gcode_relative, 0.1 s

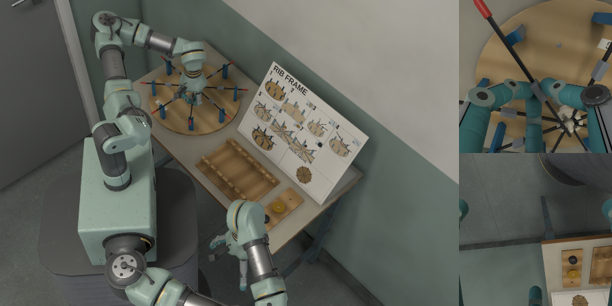R 327 -131 225, 0 0 -100, 0 100 0, 142, tips 0 -82 147, 71 41 147, -71 41 147. L 233 521 109, 0 0 -100, -99 15 0, 6, tips 0 14 146, 7 -6 143, -7 -6 143. Base. Camera 189 -698 1592, 9 55 -83, 100 -9 4

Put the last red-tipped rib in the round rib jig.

T2 G91 G1 X-0.2 Y0.7 Z-0.6 A0.0 B0.0 C0.0 S0.0
